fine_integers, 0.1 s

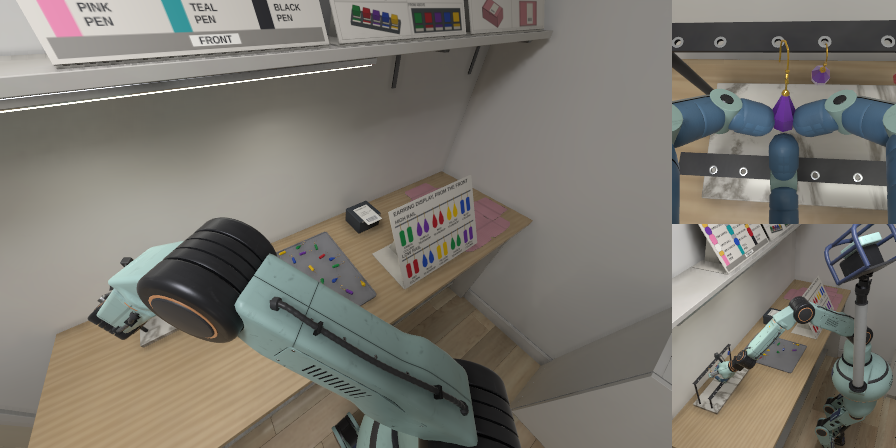R 606 433 159, 76 10 -64, -27 -85 -45, 12, tips 0 -15 132, 12 8 133, -11 6 131. Base. Camera 42 167 739, 61 -38 -70, -53 -85 0
60559,43271,15942,-25137,6393,-11211,1160,0,-1489,13231,1211,754,13269,-1066,602,13116,0,0,0

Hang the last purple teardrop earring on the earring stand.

62095,43620,15465,-24912,6467,-11493,833,0,-1297,13109,1030,466,13132,-1063,592,13122,3,-1,0
